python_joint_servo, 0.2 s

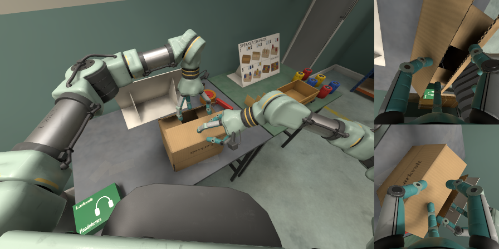R joints 64 48 -69 125 97 -63 40, 436 -49 253, 16 72 -68, 60 47 64, 58, tips 0 -30 147, 26 15 147, -49 11 149. L joints 88 11 -83 75 -129 119 -76, 542 11 259, -8 -3 -100, -17 -98 4, 88, tips 0 77 146, 17 -8 147, -54 -28 149. Torso joints 416. Base. Head 3 50. Camera 106 2 686, 64 4 -77, 5 -100 0
right.servo_j([1.112, 0.840, -1.201, 2.190, 1.699, -1.095, 0.702])
right.gripper.move(0.058)
right.move_thumb(0.000, -0.030, 0.147)
right.move_index(0.026, 0.015, 0.147)
right.move_middle(-0.049, 0.011, 0.149)
left.servo_j([1.537, 0.186, -1.448, 1.308, -2.256, 2.071, -1.322])
left.gripper.move(0.088)
left.move_thumb(0.000, 0.077, 0.146)
left.move_index(0.017, -0.008, 0.147)
left.move_middle(-0.054, -0.028, 0.149)
torso.move(0.416)
base.move(0.000, 0.000, 0.000)
head.move(0.054, 0.872)

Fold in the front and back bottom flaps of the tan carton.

right.servo_j([1.214, 0.893, -1.178, 2.216, 1.843, -1.138, 0.711])
right.gripper.move(0.050)
right.move_thumb(0.000, -0.031, 0.147)
right.move_middle(-0.032, 0.014, 0.148)
left.servo_j([1.621, 0.215, -1.443, 1.335, -2.211, 2.134, -1.343])
left.gripper.move(0.087)
left.move_thumb(0.000, 0.080, 0.146)
left.move_index(0.012, -0.004, 0.145)
left.move_middle(-0.055, -0.029, 0.149)
